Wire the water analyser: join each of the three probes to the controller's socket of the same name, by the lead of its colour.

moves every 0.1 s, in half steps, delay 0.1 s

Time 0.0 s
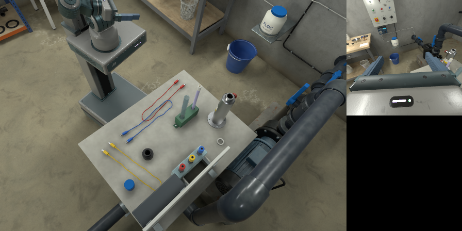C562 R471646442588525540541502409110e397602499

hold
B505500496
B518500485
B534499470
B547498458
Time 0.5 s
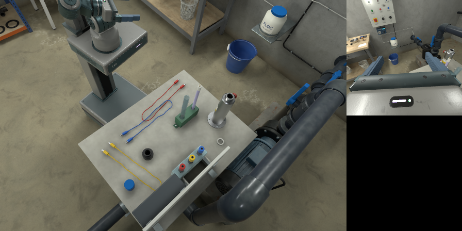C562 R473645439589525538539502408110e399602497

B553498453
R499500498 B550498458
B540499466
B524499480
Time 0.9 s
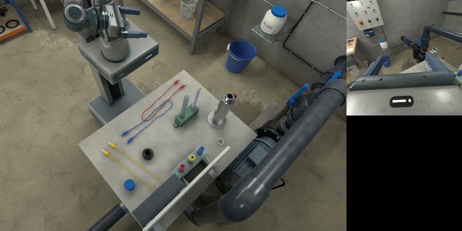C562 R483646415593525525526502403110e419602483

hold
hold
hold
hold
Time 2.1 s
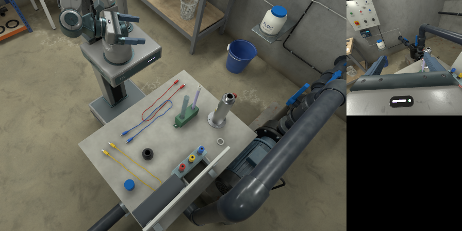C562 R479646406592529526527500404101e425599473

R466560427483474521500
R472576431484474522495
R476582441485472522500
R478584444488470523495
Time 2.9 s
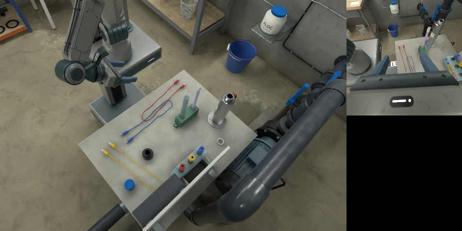C562 R469676382564558551563497423080e454602430

R479572457497464514500
R479570457498464512496
R481566460498462510500
R480562463500462509496
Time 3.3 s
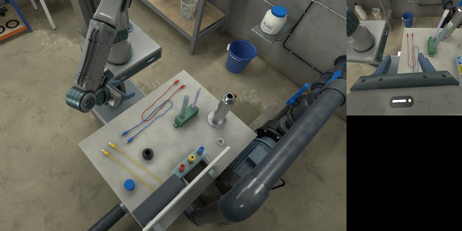C562 R465692372541564565583503445071e465614408

R480558463501462506500
R478558464501462506497
R479556466500460504500
R479552468501460502496
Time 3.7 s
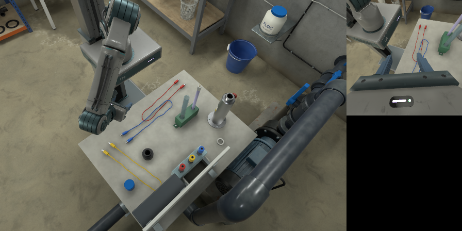C562 R461703365521565573594507467064e468623399

R479550468501460502500
R478550468501460502500
R478548470500460500500
R478546470501462497500e519544474
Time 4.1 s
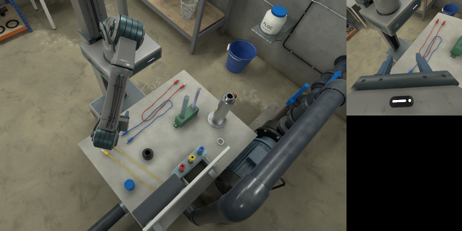C562 R456715358496564577600508499060e472635389

R478546468501462497500e520542476
R480546469499460498500e517536479
R480544469499460498500
R479544472498460496500
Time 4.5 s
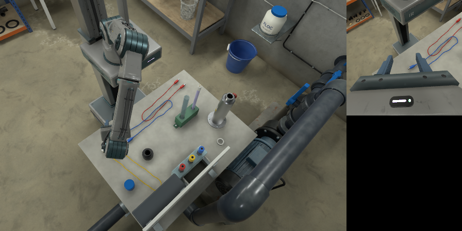C562 R452723352478564574597506523060e475641385

R479544472500460496500
R482546473499460494500
R484546474498462494500
R483546475498462494500
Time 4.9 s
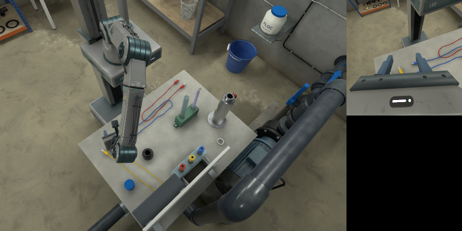C562 R448734346459566563585503552060e478648382

R486546478498460494500
R487548480497460493500
R490546482497462493500
R492546486497466493500
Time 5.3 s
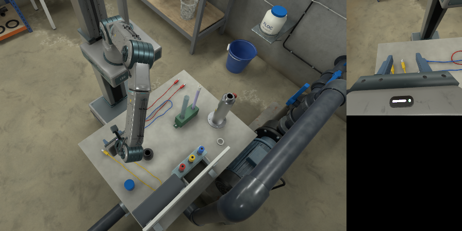C562 R445743341446569549568500574060e480650382

R497542493496476495500
R498536496497488499500
R499522498
hold
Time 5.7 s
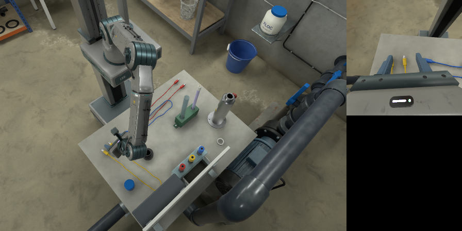C562 R445751340442570542559500581060e482652382

R500500500499500498500
hold
R498504501500500500479
R498522501
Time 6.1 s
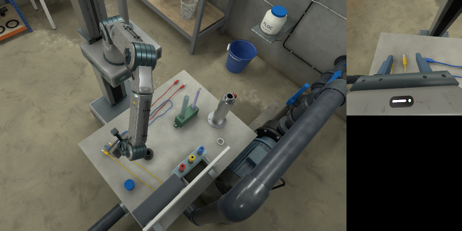C562 R445751340443571541559500581055e482652382

R496544502500500500470
R496554502
R498554501500498500500
R500544500
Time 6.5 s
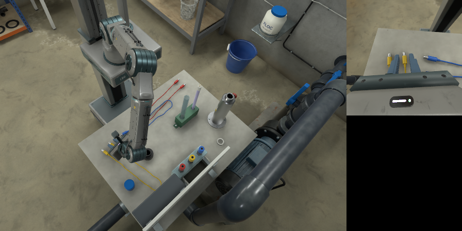C562 R444761340443571541558500581025e482658379

R500534500
R499518498
hold
hold
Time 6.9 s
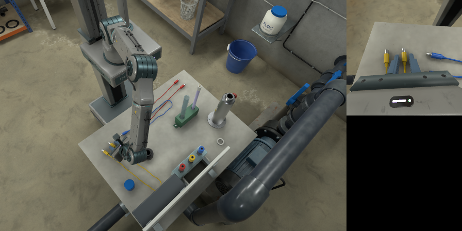C562 R444766340442571541558500582025e483662378

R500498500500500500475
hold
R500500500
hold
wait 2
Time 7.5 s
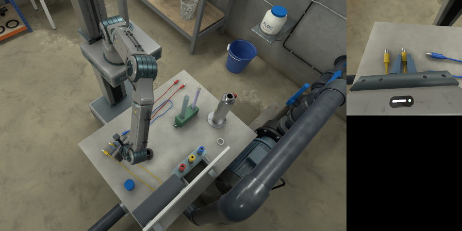C562 R444765340442571541558500582012e483662378

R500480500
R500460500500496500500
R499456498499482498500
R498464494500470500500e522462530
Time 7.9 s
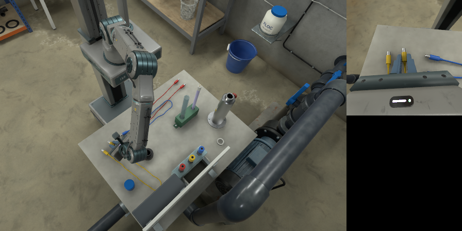C562 R444760340441571540556500583013e483659379

R498468490500464500500e524466531
R501470487500462500500
R501470482500462500500
R502472480500462500500
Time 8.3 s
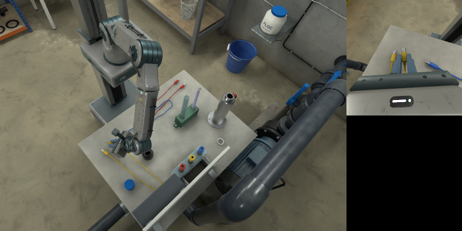C562 R444753337433571521530500595012e487649387

R505474476500462500500
R505474476500460500500
R508478473500460500500
R509480470500462500500
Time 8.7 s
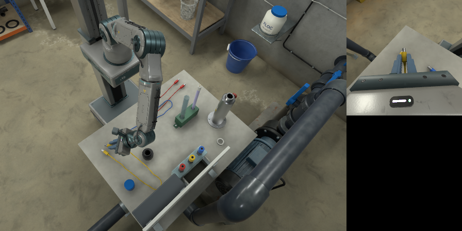C562 R445748332430571502502500600012e489643392

R510484467500462500500
R510486467500460500500
R511486465498460501500
R512488467498462501500
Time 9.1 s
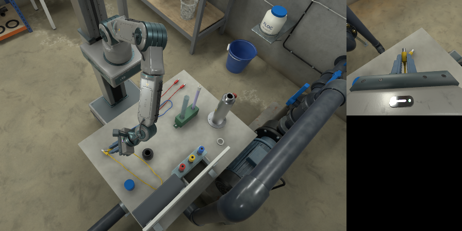C562 R447745325432571482474500597012e491639396

R513492464500462500500
R513492464500462500500
R513492464500460500500
R513494466500460500500
